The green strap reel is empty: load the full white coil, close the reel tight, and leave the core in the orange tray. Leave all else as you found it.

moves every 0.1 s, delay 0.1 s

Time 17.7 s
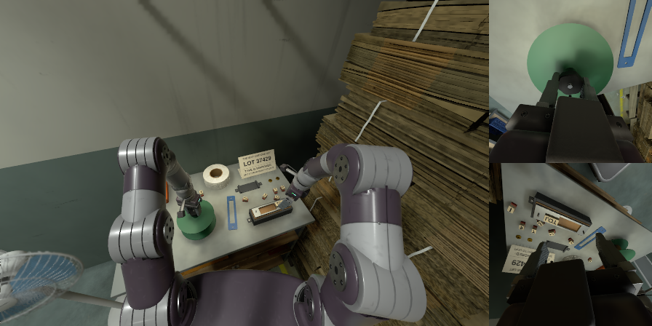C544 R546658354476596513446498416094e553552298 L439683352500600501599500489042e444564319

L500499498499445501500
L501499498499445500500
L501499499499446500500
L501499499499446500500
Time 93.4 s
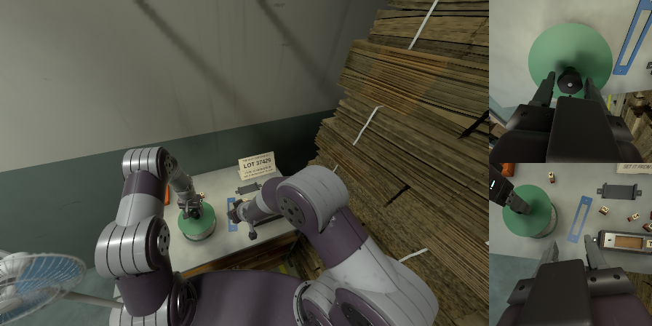C544 R490667343468583546582500557052e527558289 L440686352500600500600500507058e445568316

L501499499500443500500
L501499499500443500500
L500499499500443500500
L500499499500443501500
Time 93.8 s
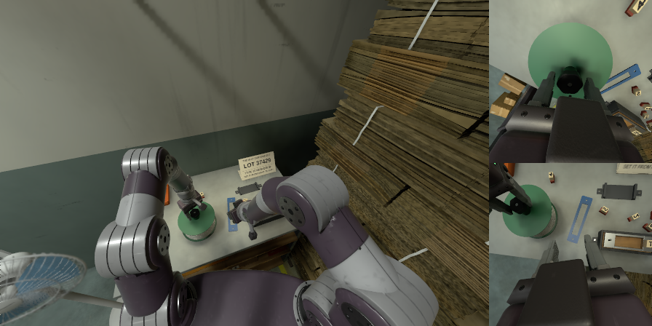C544 R490667343468583546582500557052e527558289 L440686352500600500561500579058e445568316

L501499499500444501500
L501499499500444500500
L501499499500443500500
L501499499500443500500
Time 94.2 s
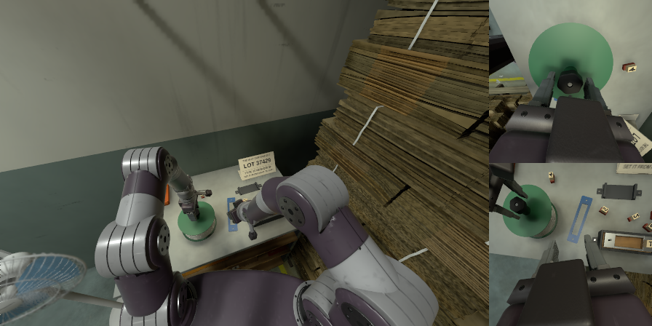C544 R490667343468583546582500557052e527558289 L440686352500600500483500599058e444569316

L501499499500446501500
L500499499500457501500
L500499499500470500500
L501499499500485500500
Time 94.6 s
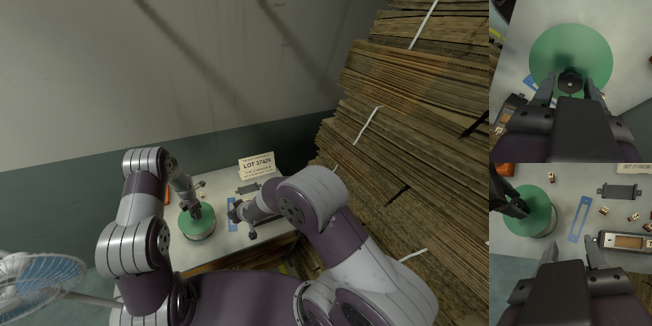C544 R490667343468583546582500557052e527558289 L440686352500600500424500564058e445569317

L501499499500497500460
L501499499500506500460
L500499499501515500460
L500499499501532500490
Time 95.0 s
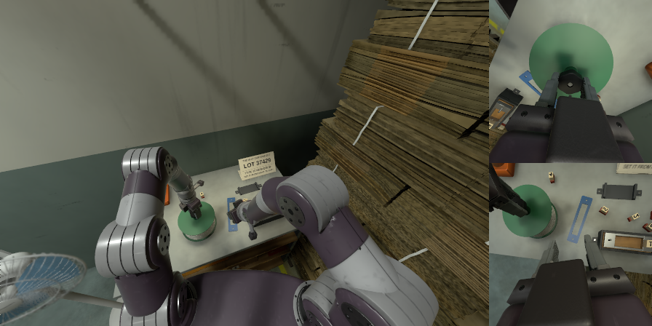C544 R490667343468583546582500557052e527558289 L440686352500600500422500563044e444569317

L500499499500547500490
L500499499500554500490
L500499499501556500500
L500499499500557499500
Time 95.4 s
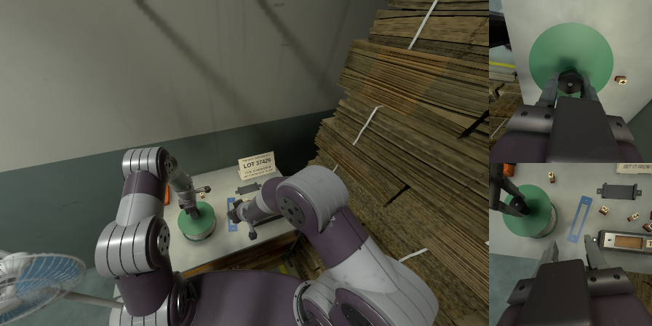C544 R490667343468583546582500557052e527558289 L439686352500600500479500598044e444569317

L500499499500557499500
L500499499501556499500
L500499499501556500500
L500499499501556499500
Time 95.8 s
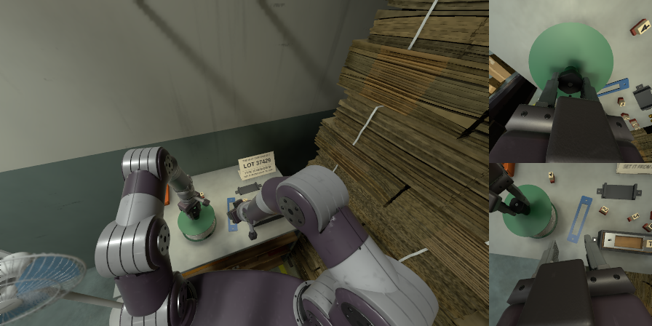C544 R490667343468583546582500557052e527558289 L439686352500600500558500582044e444569317

L501499499500556499500
L501499500500556499500
L501499500500556499500
L501499500500556499500
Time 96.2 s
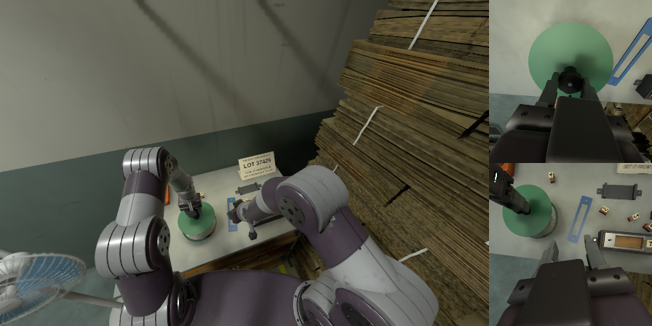C544 R490667343468583546582500557052e527558289 L440686352499600500599501514044e445569317

L501499500500557499500
L501499500500557498500
L501499499500556498500
L501499499500556499500
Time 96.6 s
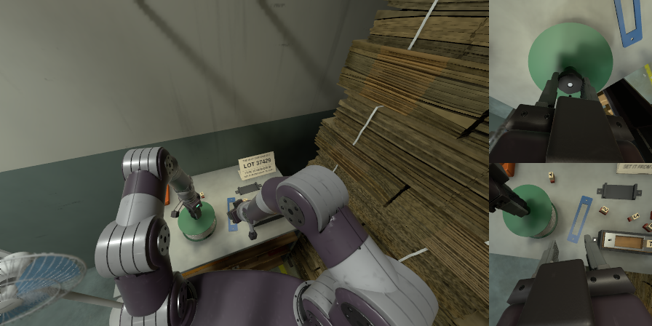C544 R490667343468583546582500557052e527558289 L440686352500600501577501436044e445569317

L501499499499556499500
L501499499499556499500
L501499499499556500500
L501499499500556500500
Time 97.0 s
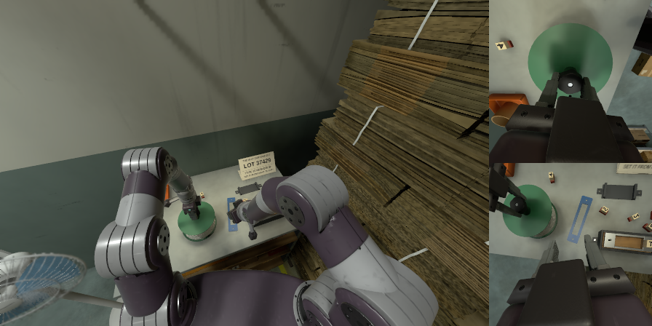C544 R490667343468583546582500557052e527558289 L440686352500600500506500400044e445569317

L501499499500556500500
L501499499500557500500
L501499499500555500500
L501499499500543500500
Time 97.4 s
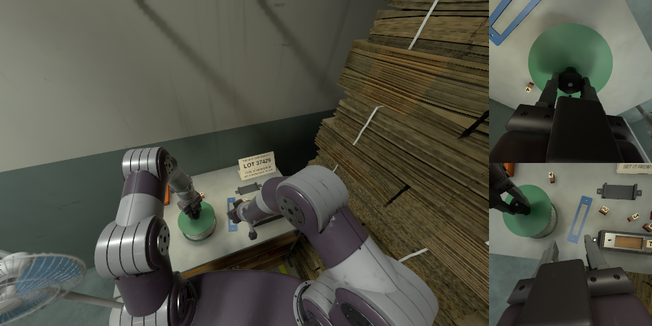C544 R490667343468583546582500557052e527558289 L440686352500600500431500428044e445569316

L501499499500529500500
L501499499500515500500
hold
L501499499500501500500
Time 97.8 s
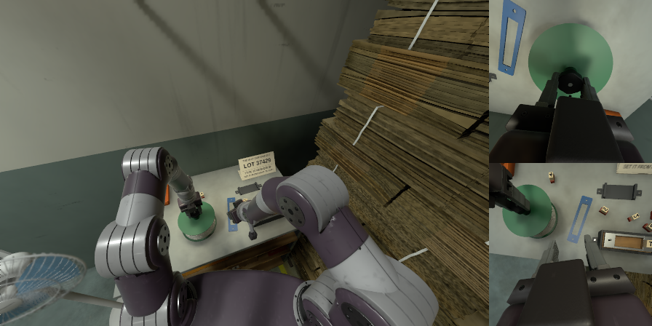C544 R490667343468583546582500557052e527558289 L440686352500600500409500458044e445569317

hold
hold
L501499499500496500514
L501499499500489500500
L501499499500471500500
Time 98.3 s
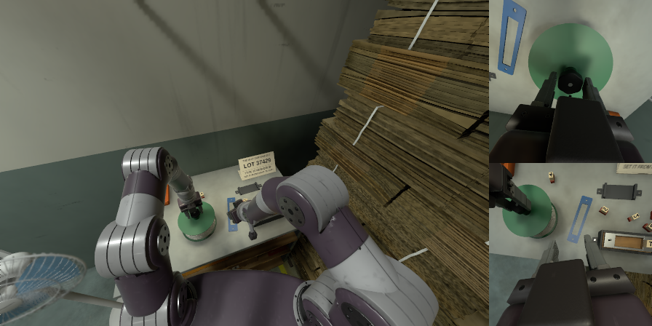C544 R490667343468583546582500557052e527558289 L440686352500600500411500454058e445569316

L501499499500454500500
L500499499500445500500
L500499499500443500500
L501499499499443500500
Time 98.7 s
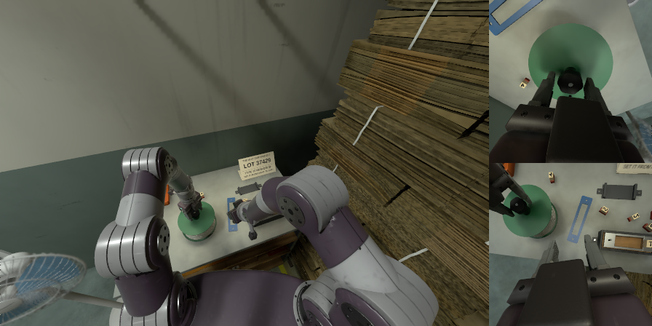C544 R490667343468583546582500557052e527558289 L439686352500600500458500409058e444569316

L501499499499443501500
L501499499500444501500
L501499499500444501500
L501499499500443500500
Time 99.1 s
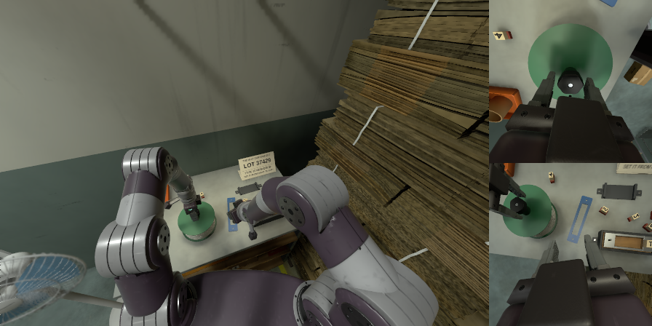C544 R490667343468583546582500557052e527558289 L440686352500600500539500408058e445569317

L500499499500443500500
L500499499500443500500
L501499499500443501500
L501499499500444501500
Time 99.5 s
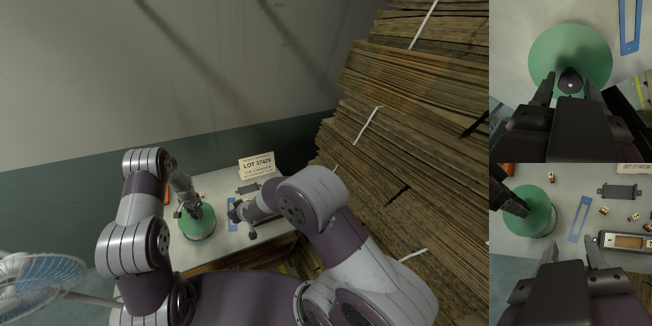C544 R490667343468583546582500557052e527558289 L440686352500600500594500467058e444569317

L501499499500444500500
L501499499500443500500
L500499499500443500500
L500499499500443500500
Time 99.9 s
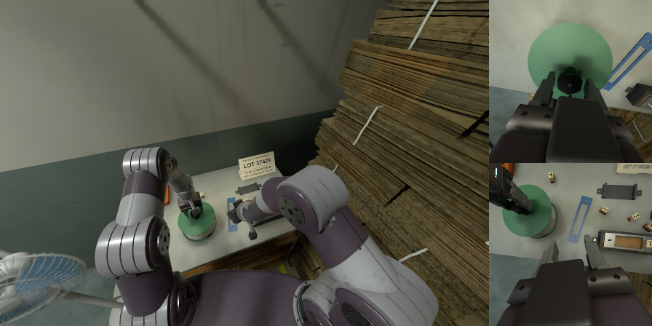C544 R490667343468583546582500557052e527558289 L440686352500600500588500547058e444569317

L501499499500443500500
L501499499500443501500
L501499499500444501500
L501499499500444500500
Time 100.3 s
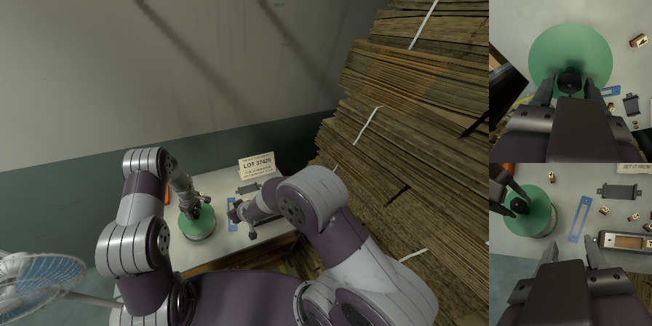C544 R490667343468583546582500557052e527558289 L440686352500600500524500597058e445569317

L501499499500443500500
L500499499500443500500
L500499499500446501500
L501499499500457501500
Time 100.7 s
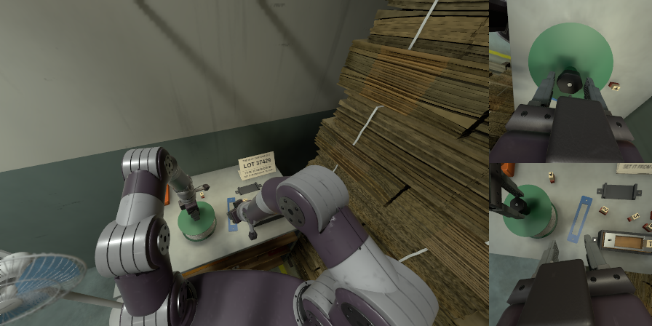C544 R490667343468583546582500557052e527558289 L439686352500600500445500583058e444569317

L501499499500470500500
L501499499500485500500
L501499499500497500460
L501499499500506500460
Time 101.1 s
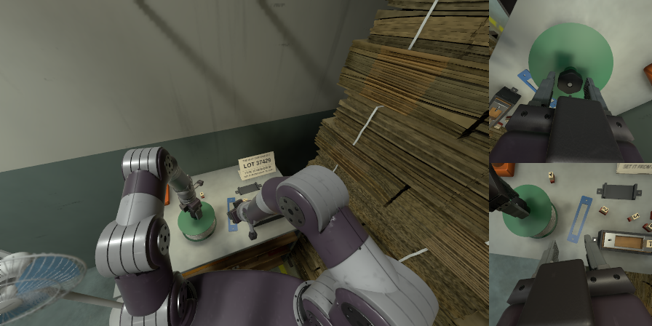C544 R490667343468583546582500557052e527558289 L440686352500600500418500558055e444569317

L500499499501515500460
L500499499501532500490
L500499499500547500490
L500499499500554500490
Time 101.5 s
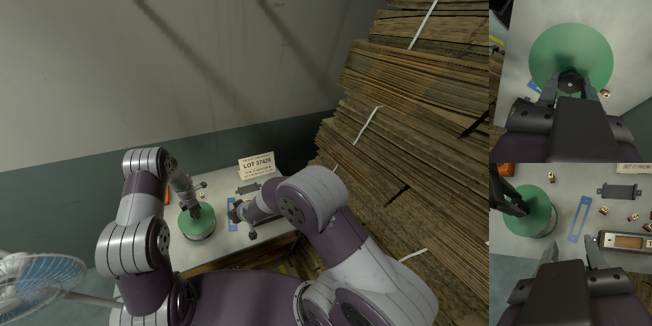C544 R490667343468583546582500557052e527558289 L440686352500600500442500581045e444569317

L500499499500556499500
L500499499500557499500
L500499499500557499500
L500499500500556499500
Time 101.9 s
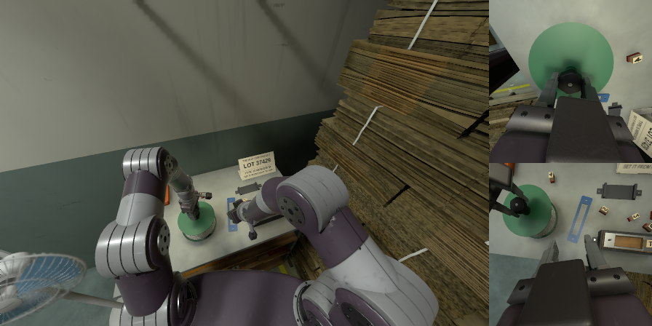C544 R490667343468583546582500557052e527558289 L440686352500600500520500598045e444569317

L500499500500556499500
L500499500500556499500
L500499500501556499500
L500499500501556499500
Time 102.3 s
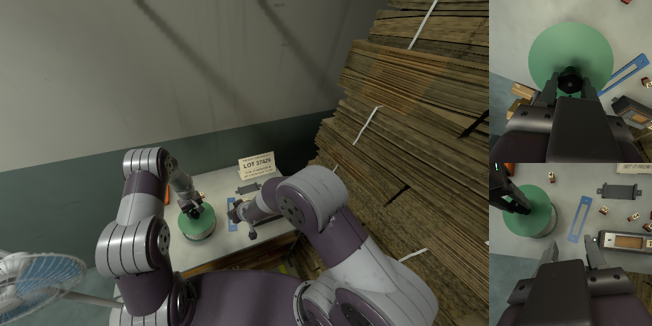C544 R490667343468583546582500557052e527558289 L440686352500600500585500552045e444569317

L500499500501556499500
L501499500500557499500
L501499500500557499500
L501499500500556498500
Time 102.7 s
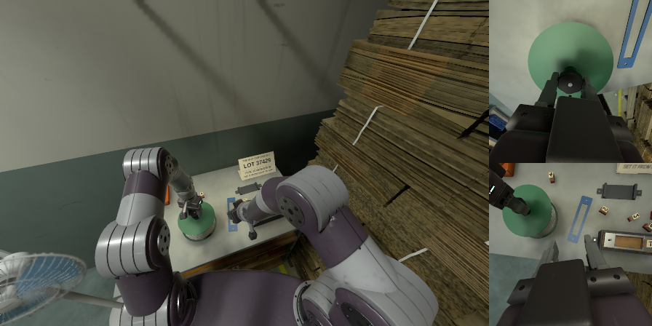C544 R490667343468583546582500557052e527558289 L439686352499600500596501472045e445569317

L501499500500556498500
L501499500500556498500
L501499500500556499500
L501499500499556499500
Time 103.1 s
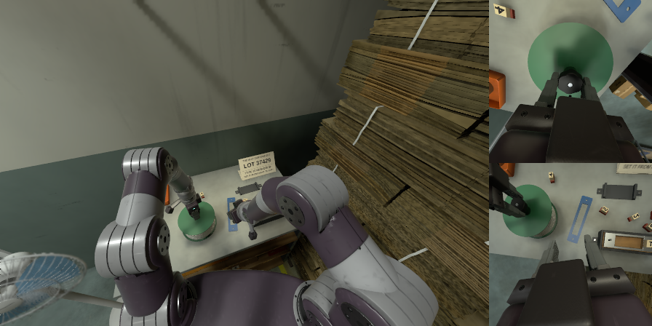C544 R490667343468583546582500557052e527558289 L439686352499600501545501411045e445569317

L501499500499556499500
L501499500499557499500
L501499499499557499500
L501499499499556499500
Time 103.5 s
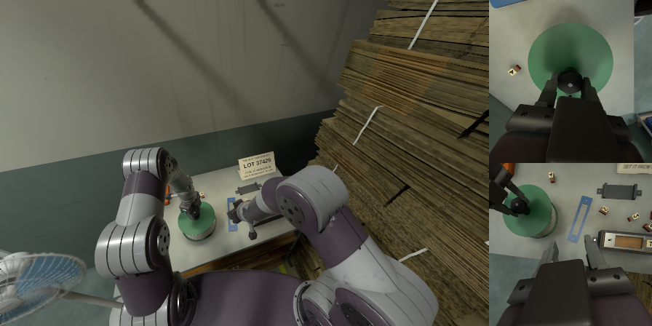C544 R490667343468583546582500557052e527558289 L439686352500600501465501406045e445569317

L501499499499554500500
L501499499500543500500
L501499499500530500500
L501499499500515500500
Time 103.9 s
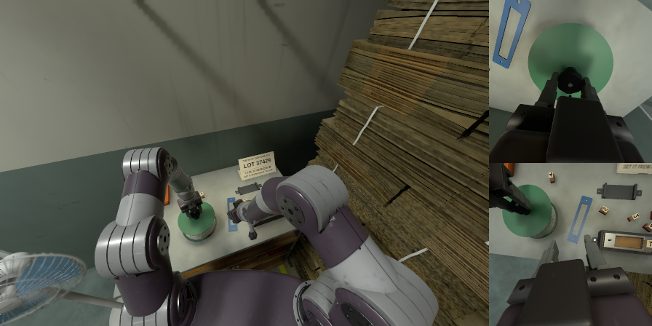C544 R490667343468583546582500557052e527558289 L439686352500600500413500450045e444569317

L501499499500505500500
hold
hold
L501499499500496500513
L501499499500489500500
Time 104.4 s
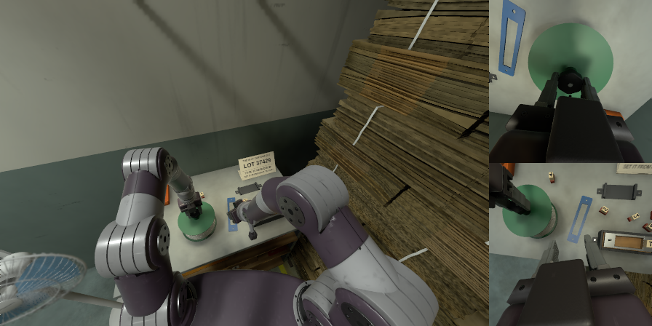C544 R490667343468583546582500557052e527558289 L440686352500600500409500458045e445569317

L501499499500471500500
L500499499500454500500
L500499499499445500500
L501499499499443501500
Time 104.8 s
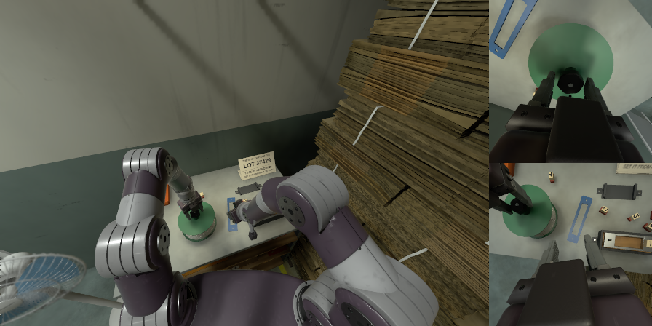C544 R490667343468583546582500557052e527558289 L439686352500600500432501426058e444569317

L501499499500443501500
L501499499500443501500
L500499499500443500500
L501499499500444500500
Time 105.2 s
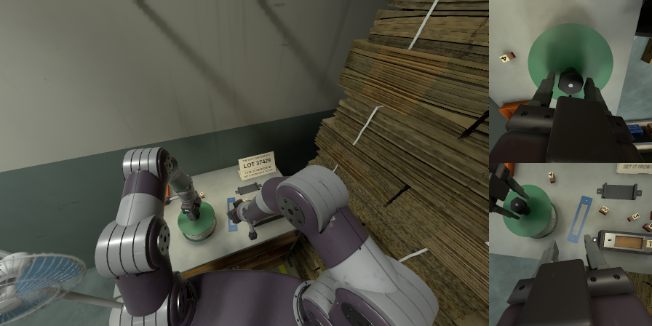C544 R490667343468583546582500557052e527558289 L439686352500600500509500400058e444569317

L501499499500444501500
L501499499500443501500
L501499499500443500500
L500499499500443500500
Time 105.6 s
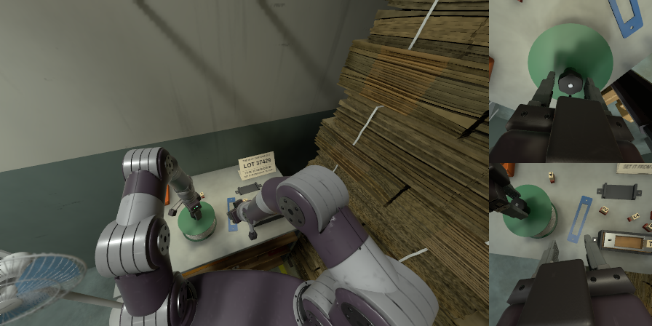C544 R490667343468583546582500557052e527558289 L440686352500600500580500439058e445569317

L500499499500443500500
L501499499500443500500
L501499499500444500500
L501499499500444501500
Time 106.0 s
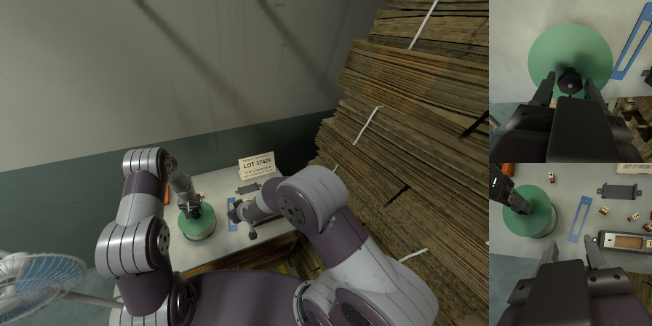C544 R490667343468583546582500557052e527558289 L439686352500600500598500518058e444569317

L500499499499443501500
L501499499500443500500
L501499499500443500500
L501499499500443500500
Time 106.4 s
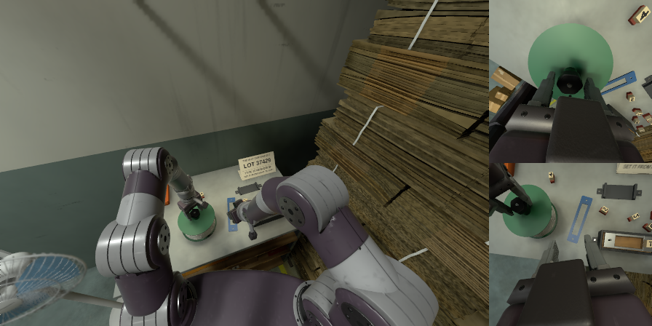C544 R490667343468583546582500557052e527558289 L439686352500600500553500585058e444569317

L500499499500444501500
L500499499500444501500
L501499499500443501500
L501499499500445500500
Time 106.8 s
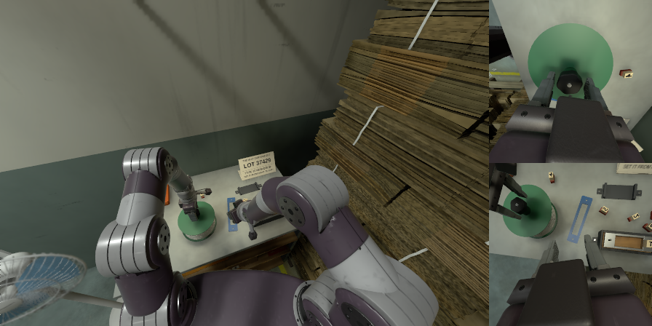C544 R490667343468583546582500557052e527558289 L439686352500600500473500596058e444569317

L501499499500457500500
L500499499500471500500
L501499499500485501500
L501499499501497501460
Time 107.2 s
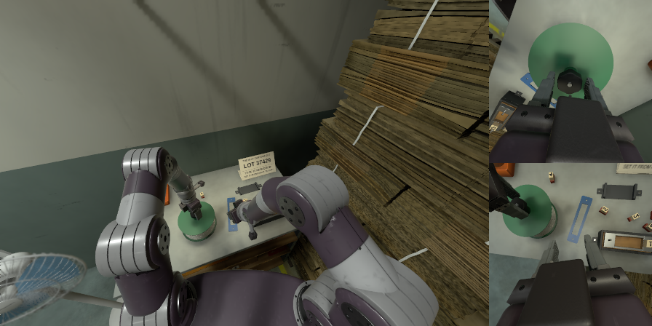C544 R490667343468583546582500557052e527558289 L439686352501600500421501561058e444569317

L501499499501506500460
L500499499500515500460
L500499499500531500490
L500499499500547499490
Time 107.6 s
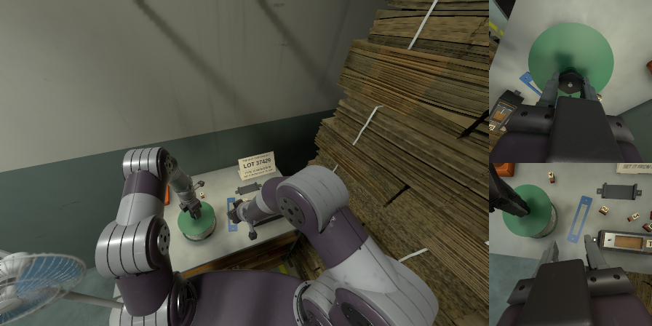C544 R490667343468583546582500557052e527558289 L439686352500600500425500566043e444569317

L500499499500555499490
L500499500500557500500
L500499500500557500500
L500499500500557499500
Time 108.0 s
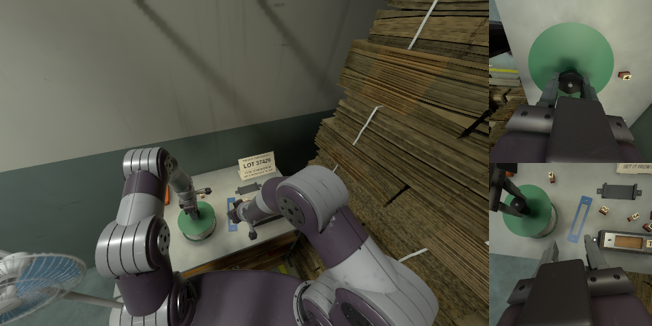C544 R490667343468583546582500557052e527558289 L440686352500600500489500599043e444569317

L500499500500557499500
L500499500500556500500
L500499500500556500500
L500499500500557500500
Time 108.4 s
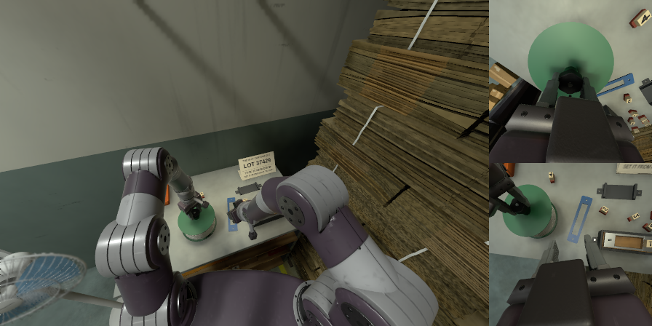C544 R490667343468583546582500557052e527558289 L440686352500600500565500576042e444569317

L500499500500557499500
L500499501500557499500
L500499501501557499500
L500499501501557499500
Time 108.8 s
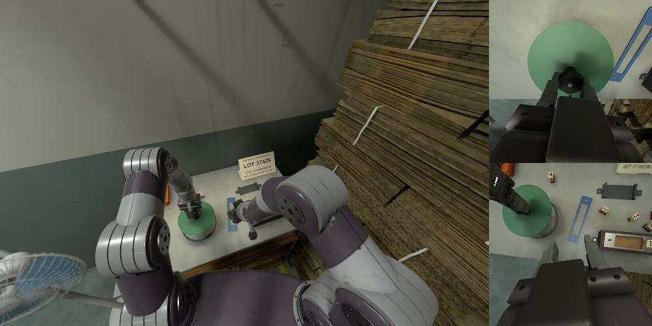C544 R490667343468583546582500557052e527558289 L439686352500600499600500503042e444569317

L500499501501556499500
L501499501501556499500
L501499501500557498500
L501499500500557498500
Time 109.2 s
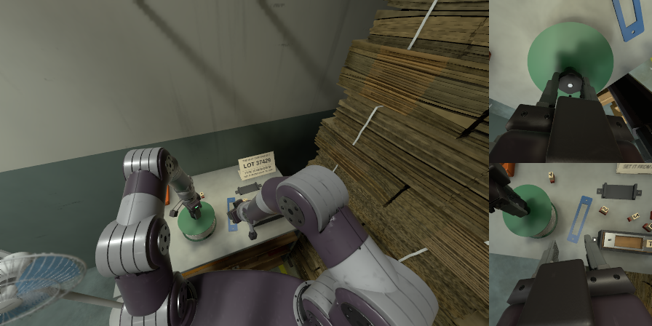C544 R490667343468583546582500557052e527558289 L439687352499600500571501429042e445569317

L501499500500557498500
L501499500500556498500
L501499500499556498500
L501499500499556499500
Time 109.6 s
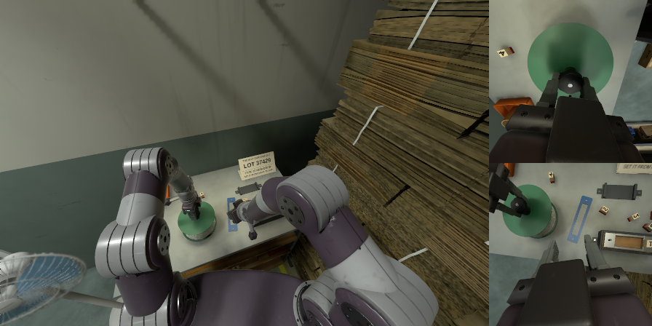C544 R490667343468583546582500557052e527558289 L439687352499600501496501400042e445569317

L501499500499556499500
L501499500499554499500
L501499499499544499500
L501499499500530500500
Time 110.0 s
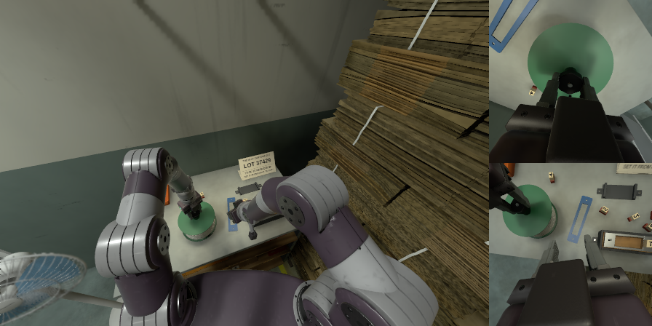C544 R490667343468583546582500557052e527558289 L439687352500600501425500434042e444569317

L501499499500515500500
hold
L501499499500501500500
hold
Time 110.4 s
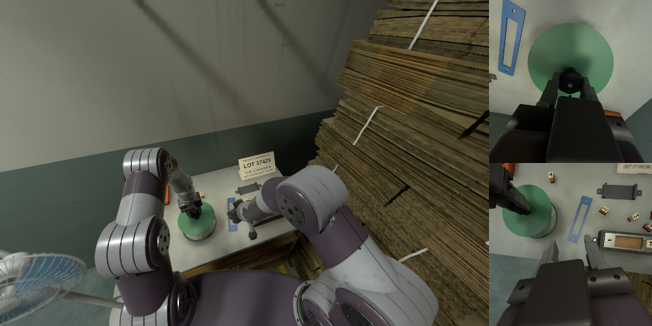C544 R490667343468583546582500557052e527558289 L440687352500600500409500458042e445569317

hold
L501499499500496500516
L501499499500489500500
L501499499499472500500
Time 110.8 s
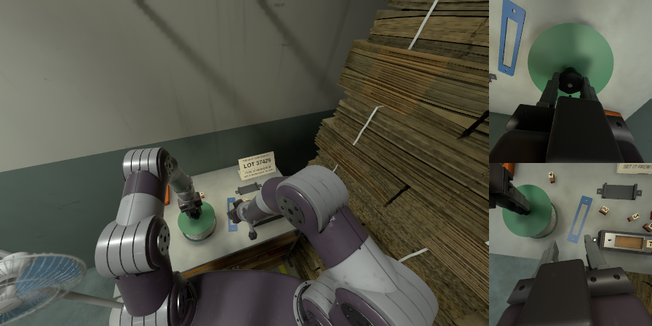C544 R490667343468583546582500557052e527558289 L440687352500600500410500456044e445569317

L501499499499456500500
L501499499500448501500
L500499499500447501500
L500499499500446500500
